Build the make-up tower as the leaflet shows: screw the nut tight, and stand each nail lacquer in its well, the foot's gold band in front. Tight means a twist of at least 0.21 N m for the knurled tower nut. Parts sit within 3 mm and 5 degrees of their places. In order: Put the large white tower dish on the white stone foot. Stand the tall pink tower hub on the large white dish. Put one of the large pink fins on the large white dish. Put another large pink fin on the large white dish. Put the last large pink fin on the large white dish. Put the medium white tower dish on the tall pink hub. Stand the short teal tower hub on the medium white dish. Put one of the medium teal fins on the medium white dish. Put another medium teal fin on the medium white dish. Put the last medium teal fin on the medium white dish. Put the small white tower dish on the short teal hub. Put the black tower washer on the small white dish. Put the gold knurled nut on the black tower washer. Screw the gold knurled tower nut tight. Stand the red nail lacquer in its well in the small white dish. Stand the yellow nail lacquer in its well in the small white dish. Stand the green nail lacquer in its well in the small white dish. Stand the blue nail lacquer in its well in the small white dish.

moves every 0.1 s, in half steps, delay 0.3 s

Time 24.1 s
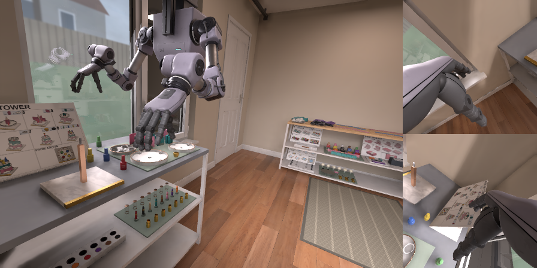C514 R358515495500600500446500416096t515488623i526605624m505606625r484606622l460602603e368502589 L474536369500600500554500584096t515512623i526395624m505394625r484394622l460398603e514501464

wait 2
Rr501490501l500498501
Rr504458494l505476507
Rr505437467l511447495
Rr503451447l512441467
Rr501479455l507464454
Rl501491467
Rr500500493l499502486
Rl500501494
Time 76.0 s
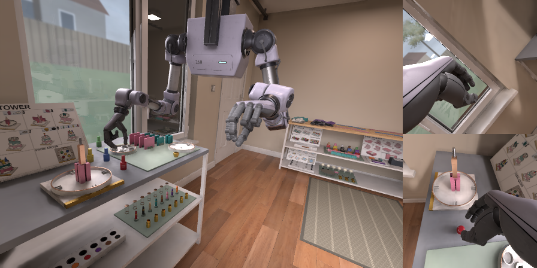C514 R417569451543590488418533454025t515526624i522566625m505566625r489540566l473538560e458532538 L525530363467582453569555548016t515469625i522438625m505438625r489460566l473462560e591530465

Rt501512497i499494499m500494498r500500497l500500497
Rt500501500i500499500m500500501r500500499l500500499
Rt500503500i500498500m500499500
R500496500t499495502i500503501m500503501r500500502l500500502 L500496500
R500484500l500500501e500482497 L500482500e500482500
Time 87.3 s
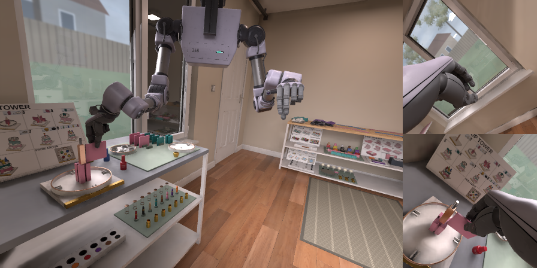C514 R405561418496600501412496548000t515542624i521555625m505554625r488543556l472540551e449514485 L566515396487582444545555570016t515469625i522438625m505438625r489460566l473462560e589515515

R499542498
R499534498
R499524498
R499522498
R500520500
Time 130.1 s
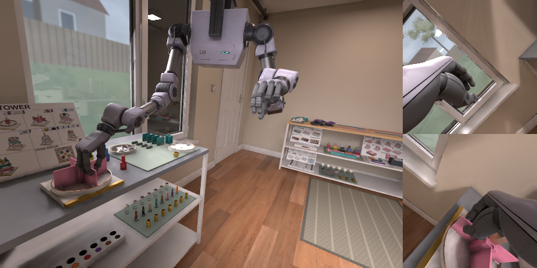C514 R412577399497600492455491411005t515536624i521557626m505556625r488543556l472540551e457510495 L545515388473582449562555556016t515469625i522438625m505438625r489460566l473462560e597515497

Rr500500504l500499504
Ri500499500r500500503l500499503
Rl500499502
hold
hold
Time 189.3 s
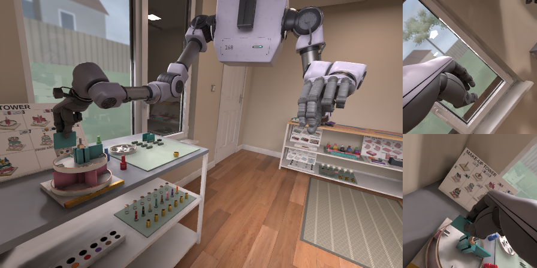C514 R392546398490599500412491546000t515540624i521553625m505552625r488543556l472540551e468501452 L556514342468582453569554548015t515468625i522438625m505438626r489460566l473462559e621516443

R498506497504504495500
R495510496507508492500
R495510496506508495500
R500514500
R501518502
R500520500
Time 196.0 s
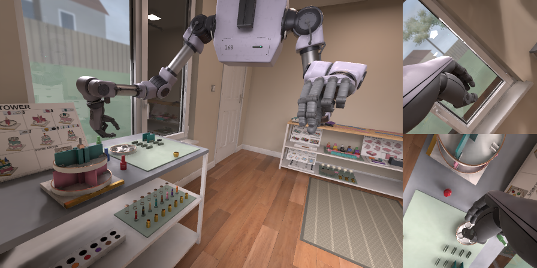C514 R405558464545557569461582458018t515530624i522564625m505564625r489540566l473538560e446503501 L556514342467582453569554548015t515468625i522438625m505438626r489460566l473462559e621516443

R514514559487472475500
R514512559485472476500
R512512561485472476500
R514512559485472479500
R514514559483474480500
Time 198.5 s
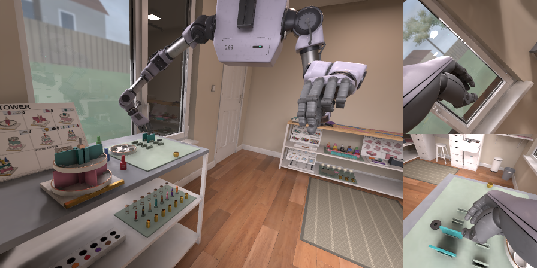C514 R421575544517591538584507446018t515530624i522564625m505564625r489540566l473538560e437468550 L556514342467582453569554548015t515468625i522438625m505438626r489460566l473462559e621516443

R503502510496496498500
hold
hold
R499510496503500500500
R497518492
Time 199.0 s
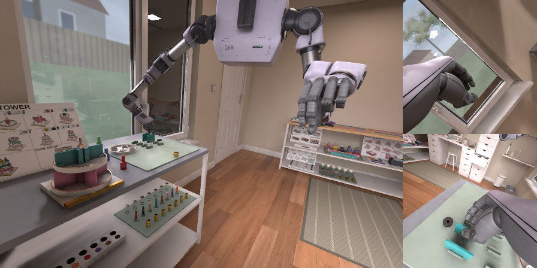C514 R423577552519594527589496455018t515530624i522564625m505564625r489540566l473538560e439471550 L556514342468582453569554548015t515468625i522438625m505438626r489460566l473462559e621516443

R499524491503500500500
R498524497
R500524500
R500522500
R500514500
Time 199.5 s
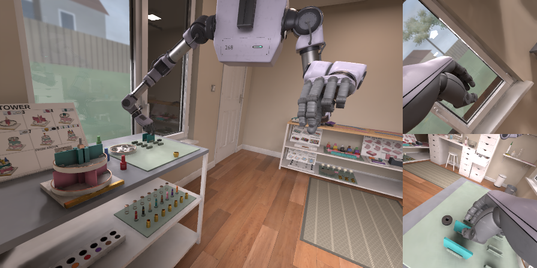C514 R423581551518594529589496455018t515530624i522564625m505564625r489540566l473538560e442477548 L556514342468582453569554548015t515468625i522438625m505438626r489460566l473462559e621516443

hold
hold
Ri500498500m500499500
Rt500504500i500495500m500496500
hold
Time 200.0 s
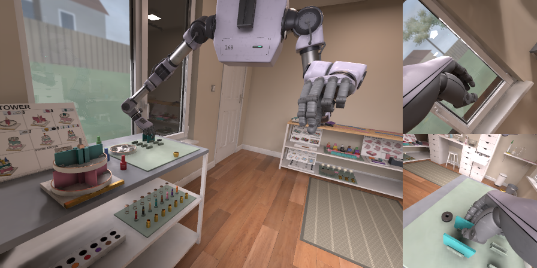C514 R423585551518594529589497455018t515530624i522564625m505564625r489540566l473538560e443481545 L556514342468582453569554548015t515468625i522438625m505438626r489460566l473462559e621516443

Ri500495500m500496500
Rt500503500i500495500m500496500
Ri499495500m500496501
Rt500503501i499494500m500496501
Rt500503501m500495500
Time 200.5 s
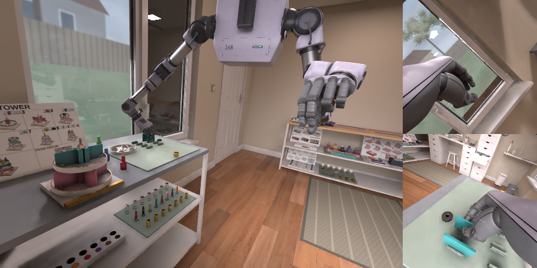C514 R423585551518594529589497455008t515534624i521557626m505558625r489540566l473538560e443481546 L556514342468582453569554548015t515468625i522438625m505438626r489460566l473462559e621516443

Rt500504500i500498499m500495499
Rt501511496i499493497m500495497r500500499l500500499
R500498500t502522491i499488495m500491495r500500497l500500497
R500482500t504530485i499483492m500487492
R498464501t504528486r500500497l500500497
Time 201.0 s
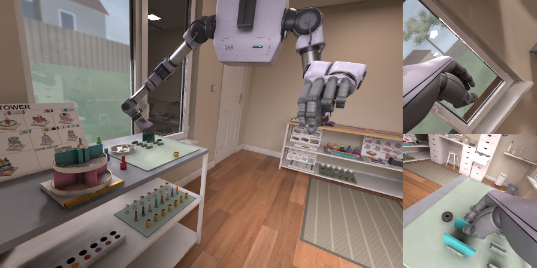C514 R423584551518594529589497455000t515537625i521553626m505552625r489540566l473538559e443481546 L556514342468582453569554548015t515468625i522438625m505438626r489460566l473462559e621516443

R498456501t504528486i498481492m500487492r500500497l500500498
R500460500m500487493l500500498
R502476499r500500497l500500498
hold
Rr500501497l500501498
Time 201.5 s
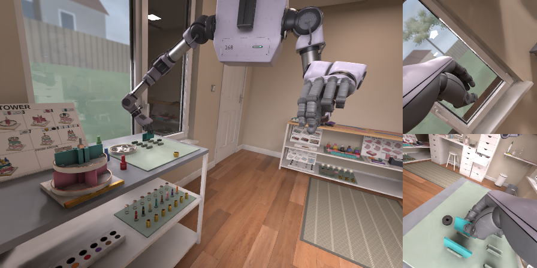C514 R422577551518594529589497455000t515539624i521552626m505552624r489540561l473538555e439470550 L556514342467582453569554548015t515468625i522438625m505438626r489460566l473462559e621516443

hold
R499500496
R495496479500506500500r500501499l500501498
R490490455499514498500
R481484430499524498500
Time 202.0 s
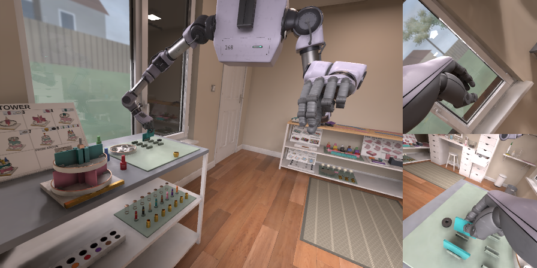C514 R423576551518594529589497455000t515539624i521552626m505551625r488541557l473539553e438469550 L556514342468582453569554548015t515468625i522438625m505438626r489460566l473462559e621516443

R475480412499530498500r500501499l500501499
R473478401499534498500
R473478398499536498500
R472480397497536500500
R472480397497536500500
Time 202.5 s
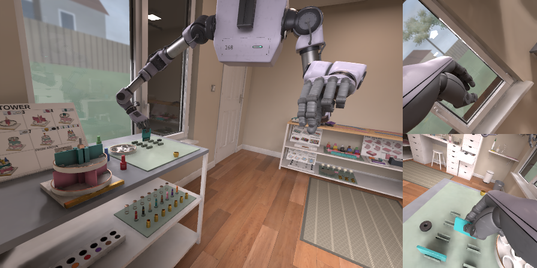C514 R418572533525594524578496437000t515539624i521552626m505551625r488542556l472540550e434467547 L556514342468582453569554548015t515468625i522438625m505438626r489460566l473462559e621516443

R474478400497534500500
R474478400497534500500
R474478400497536500500
R473480398497536500500
R473478396496536498500
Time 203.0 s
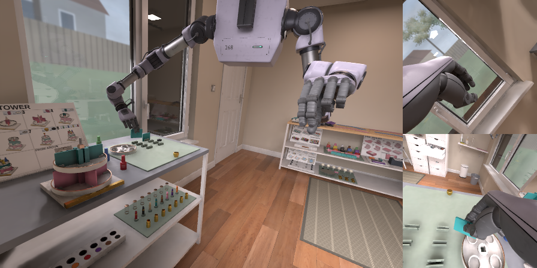C514 R411566506532594514555494417000t515539624i521552626m505551625r488543556l472540550e430466542 L556514342468582453569554548015t515468625i522438625m505438626r489460566l473462559e621516443

R473478396496536498500
R474480400499536498500
R474480400499534498500
R475480397497536500500
R475478397497536500500
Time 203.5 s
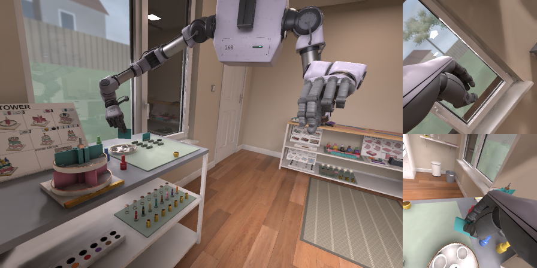C514 R405560479536593502526492404000t515539624i521552626m505551625r488543556l472540550e429468538 L556514342468582453569554548015t515468625i522438625m505438626r489460566l473462559e621516443

R475478397497536500500
R475480397498536501500
R475480397498536501500
R475480397497536500500
R475478394497536500500
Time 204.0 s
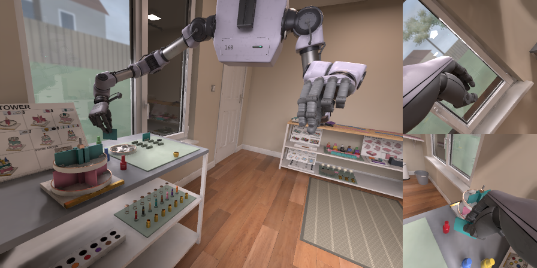C514 R398555453536593490495491401000t515539624i521552626m505551625r488543556l472540550e430475533 L556514342468582453569554548015t515468625i522438625m505438626r489460566l473462559e621516443

R476480399498534501500
R476480399498534501500
R479482406498532501500i498481491m500488494
R483486426498526501500
R488490447500520503500
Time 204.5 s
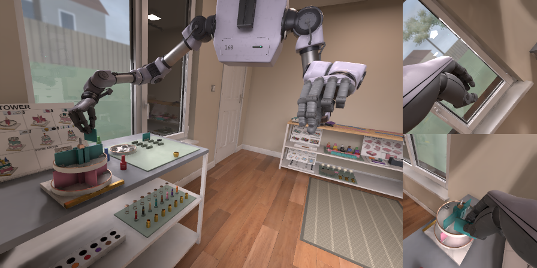C514 R391549426532592478465490407000t515539624i521552626m505551625r488543556l472540550e435489520 L556514342468582453569554548015t515468625i522438625m505438626r489460566l473462559e621516443

R493496473501512502500
hold
hold
R500502500
R500502500498500501500
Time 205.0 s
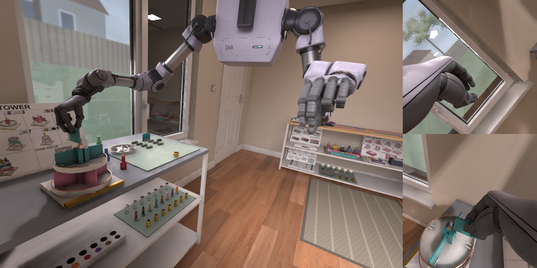C514 R389546414529592473451490413000t515539624i521552626m505552625r488543556l472540550e439496510 L556514342468582453569554548015t515468625i522438625m505438626r489460566l473462559e621516443

R498506501498504504500
R496510505500508507500
R498514504
R500514500500504503500
R500516500
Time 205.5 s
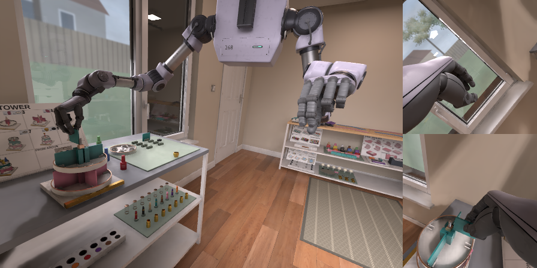C514 R388548414525593472449488415000t515539624i521552626m505552625r488543556l472540550e440497511 L556514342468582453569554548015t515468625i522438625m505438626r489460566l473462559e621516443

R500522500
R500530500
R502538499
R502536499
R502530499
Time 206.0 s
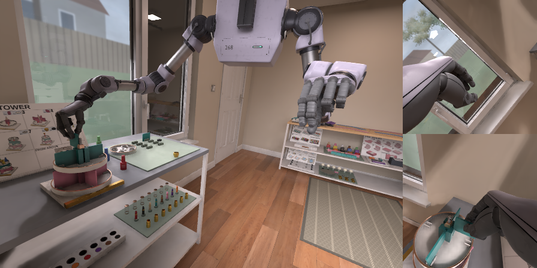C514 R388553414524593471448487415000t515539624i521552626m505552625r488543556l472540550e442499509 L556514342468582453569554548015t515468625i522438625m505438626r489460566l473462559e621516443

R500524500
R500520500
R500518500
R500518500
hold
